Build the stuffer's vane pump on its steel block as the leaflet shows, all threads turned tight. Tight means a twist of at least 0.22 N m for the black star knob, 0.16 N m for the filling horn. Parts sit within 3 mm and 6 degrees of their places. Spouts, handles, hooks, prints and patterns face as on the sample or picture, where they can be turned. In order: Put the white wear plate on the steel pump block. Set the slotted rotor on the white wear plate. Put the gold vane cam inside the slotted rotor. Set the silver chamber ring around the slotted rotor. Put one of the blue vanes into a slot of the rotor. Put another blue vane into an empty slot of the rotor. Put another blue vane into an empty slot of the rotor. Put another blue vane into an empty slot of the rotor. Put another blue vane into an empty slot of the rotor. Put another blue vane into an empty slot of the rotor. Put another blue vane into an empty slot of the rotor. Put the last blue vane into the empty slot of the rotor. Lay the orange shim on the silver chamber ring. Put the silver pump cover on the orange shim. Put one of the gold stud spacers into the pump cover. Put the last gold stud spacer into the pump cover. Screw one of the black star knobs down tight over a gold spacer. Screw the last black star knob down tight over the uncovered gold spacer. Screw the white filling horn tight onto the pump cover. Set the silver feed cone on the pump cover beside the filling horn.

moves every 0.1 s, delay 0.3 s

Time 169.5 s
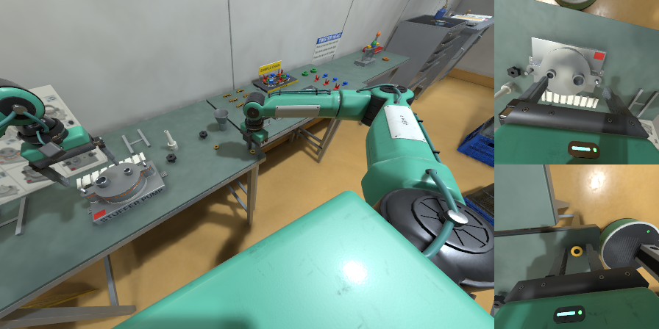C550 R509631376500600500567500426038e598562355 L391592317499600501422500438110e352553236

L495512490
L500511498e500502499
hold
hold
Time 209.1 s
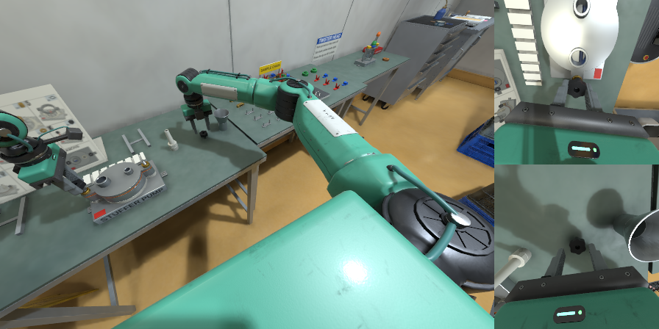C550 R451622399500600498589501546047e536562362 L380602313500600500541500409032e349557225

L502498499500561500500
L502498499500561500500
L502498499500561500500
L502498499500562500500e501499504
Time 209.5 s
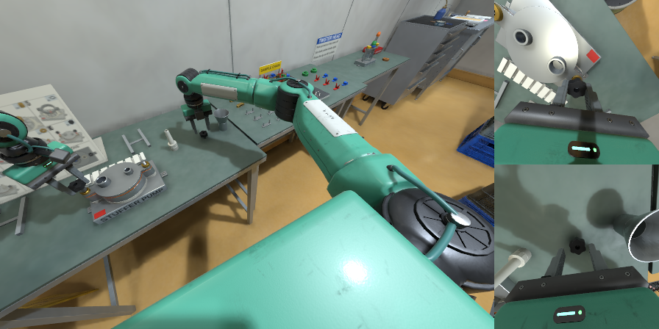C550 R451622399500600498589501546047e537562362 L380603313500600501456500410032e349557225

L502498499500561500500
L502498499500550500500
L502498499499533500500
L502498499500517500500
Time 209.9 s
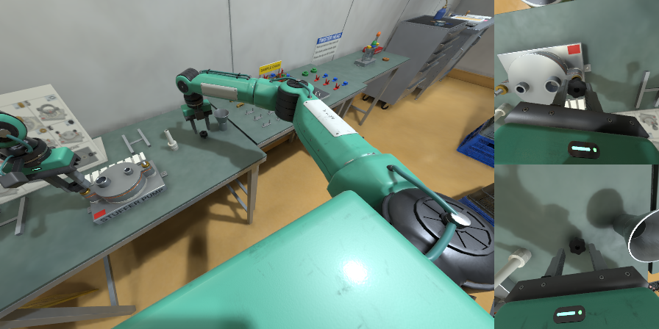C550 R451622399500600498589501546047e537562362 L380603313500600501403500476032e349557225

hold
hold
L501498499500500500512
hold
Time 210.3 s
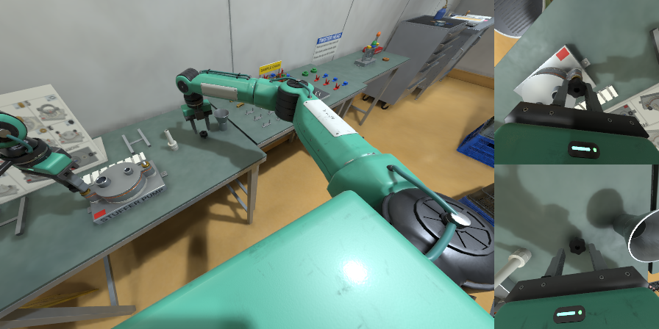C550 R451622399500600498589501546047e537562362 L380603313500600501402500518032e349558225

hold
hold
hold
L501500500500490500500
